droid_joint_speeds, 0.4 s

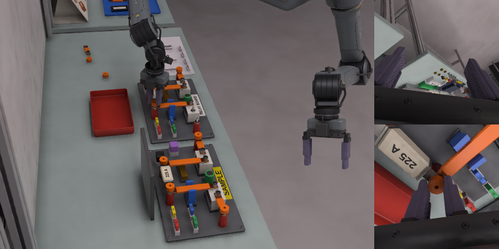R joints 56 38 -87 97 -74 -29 120, 400 -181 97, 0 0 -100, -40 91 0, 24. L joints -18 15 20 126 17 -89 -16, 363 506 237, 31 41 -86, -26 90 34, 94. Torso joints 628. Base. Camera 1332 897 1098, -57 -55 -61, -72 69 5

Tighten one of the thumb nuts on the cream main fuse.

[0.00, -0.01, 0.00, 0.00, -0.01, 0.00, 0.00, 0.58, 0.00, 0.00, 0.00, 0.00, 0.00, 0.00, 0.00, 0.00, 0.000, 0.000, 0.000, 0.000]
